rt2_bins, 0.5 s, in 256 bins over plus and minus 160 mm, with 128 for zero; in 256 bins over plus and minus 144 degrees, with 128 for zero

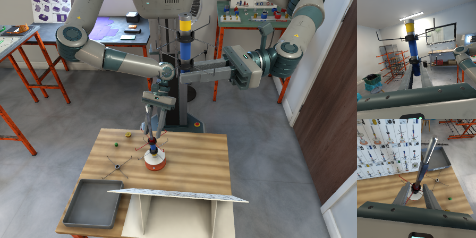R 596 -44 196, 53 -23 -82, -40 -91 0, 44. L 769 90 596, 22 -98 0, -98 -22 0, 21. Base. Camera 1226 86 898, -71 -2 -70, 0 100 -3

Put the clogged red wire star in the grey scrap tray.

0 132 126 121 128 128 128 246 128 128 128 128 128 128 255 128 128 128
